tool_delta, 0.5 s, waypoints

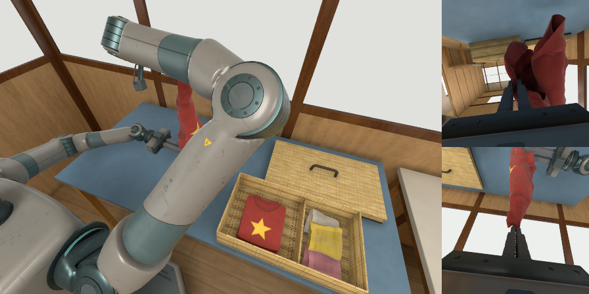R -137 320 651, 29 64 71, -93 1 38, 3. L -154 671 616, 92 9 -38, 38 0 92, 10. Base. Camera 1658, 1 72 69, 100 -1 0

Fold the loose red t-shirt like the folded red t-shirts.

R500500500500500500501 L500500500500500500495 B500500500
